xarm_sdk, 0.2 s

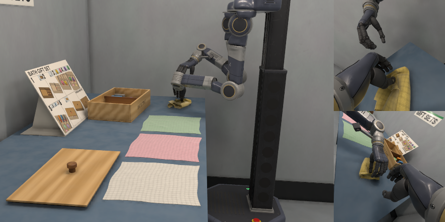R 340 -215 122, 16 20 -97, 62 74 26, 40, tips 15 19 124, 21 74 125, 4 74 126, -12 75 122, -27 76 109. L 352 -116 34, 1 -42 -91, -1 91 -42, 23, tips 15 -28 124, 21 -66 125, 4 -66 125, -13 -66 122, -27 -68 109. Base. Camera 247 1848 475, 9 -96 -26, -99 -10 2
right.set_servo_cartesian([340.2, -214.8, 121.8, 165.0, -0.2, 140.5])
right.set_gripper_position(354)
right.move_thumb(14.9, 19.2, 124.3)
right.move_index(20.9, 74.2, 125.5)
right.move_middle(3.9, 74.4, 125.5)
right.move_ring(-12.3, 74.8, 121.5)
right.move_little(-27.4, 76.4, 109.1)
left.set_servo_cartesian([351.9, -115.5, 33.7, -155.1, 0.2, -179.5])
left.set_gripper_position(207)
left.move_thumb(15.4, -27.5, 124.2)
left.move_index(21.0, -66.2, 125.1)
left.move_middle(3.8, -65.7, 125.4)
left.move_ring(-12.7, -65.5, 121.9)
left.move_little(-27.4, -67.9, 109.1)
base.move(0.0, 0.0, 0.0)

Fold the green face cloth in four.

right.set_servo_cartesian([340.1, -214.7, 121.9, 165.0, -0.2, 140.5])
right.set_gripper_position(356)
right.move_thumb(15.0, 19.0, 124.3)
right.move_index(20.9, 74.2, 125.4)
right.move_middle(3.9, 74.9, 125.5)
right.move_little(-27.3, 76.6, 109.1)
left.set_gripper_position(193)
left.move_thumb(15.4, -28.0, 124.3)
left.move_index(21.0, -65.9, 125.1)
left.move_middle(3.8, -65.4, 125.3)
left.move_ring(-12.5, -66.3, 122.1)
left.move_little(-27.5, -68.1, 109.1)
base.move(0.2, 0.2, 0.0)
